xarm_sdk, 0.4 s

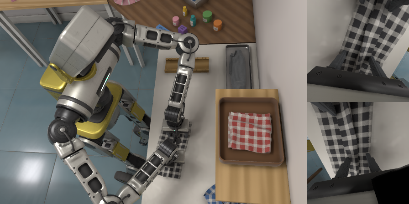R 364 -114 25, -3 5 -100, 97 25 -2, 48. L 343 13 15, 1 -5 -100, -97 -24 1, 68. Base. Camera 592 -376 1222, -30 38 -88, 92 34 -17
right.set_servo_cartesian([364.5, -113.7, 25.4, -178.9, -3.1, 104.2])
right.set_gripper_position(373)
left.set_servo_cartesian([342.6, 13.2, 14.5, 179.6, -2.8, -75.9])
left.set_gripper_position(529)
base.move(0.0, 0.0, 0.0)

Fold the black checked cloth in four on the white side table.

right.set_servo_cartesian([360.6, -114.7, 16.8, -178.5, -3.2, 104.2])
left.set_servo_cartesian([342.9, 14.2, 12.5, 179.0, -3.1, -75.9])
left.set_gripper_position(457)
